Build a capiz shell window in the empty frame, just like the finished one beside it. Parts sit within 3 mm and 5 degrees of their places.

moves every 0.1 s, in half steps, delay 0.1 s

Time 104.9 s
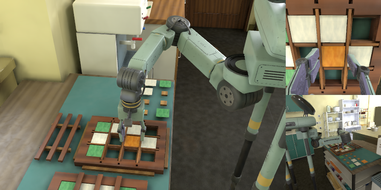C537 R492684435500600500599500489060e533618514

R513490574
R515496594
R517500604
R517500610
R517500610
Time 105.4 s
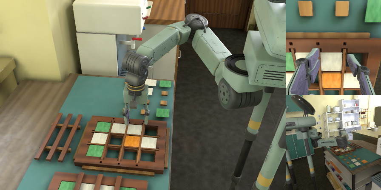C537 R495682457500600499599500489060e553620524

R517500612
R519500610
R519500610e584520511
R519500610
R517500608
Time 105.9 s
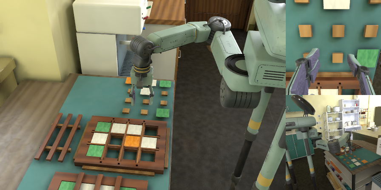C537 R501682490500600499599500489060e582626530

R517502606
R515506598
R513510586
R509512560
R506512536
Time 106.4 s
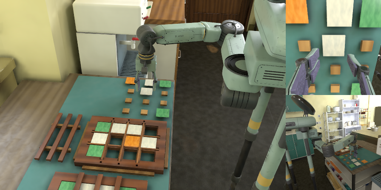C537 R504683512500600499599500489060e592628529

R502512516
R500508504
hold
hold
R500500500
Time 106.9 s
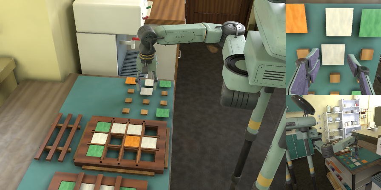C537 R505685515500600500599500489060e594629529

hold
R500502500
R500506498
R500512498
R500516498
R500516500
R500512500
